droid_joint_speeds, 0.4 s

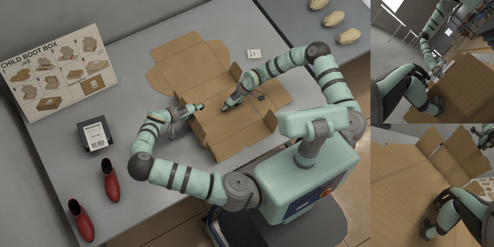R joints 96 40 -121 89 -26 19 95, 468 -56 1, 0 0 -100, 3 100 0, 29, tips 13 11 90, 13 67 91, 5 37 63. L joints 88 71 -105 100 -3 49 50, 460 133 151, 0 -54 -84, -1 84 -54, 29, tips 12 -11 90, 13 -68 91, 5 -37 62. Torso joints 230. Base. Camera -154 592 1696, 35 -23 -91, -49 -87 3

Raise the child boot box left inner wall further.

[0.01, 0.00, 0.00, 0.01, 0.00, -0.01, 0.01, 0.65, 0.000, 0.000, 0.000, -0.001, 0.003, 0.001, 0.000, 0.000, 0.000, 0.28, -0.18, -0.13, 0.13, 0.00, -0.41, 0.39, 0.65, 0.003, 0.000, 0.001, 0.000, 0.000, 0.000, 0.000, 0.000, 0.000, 0.000, 0.000, 0.000, 0.000]
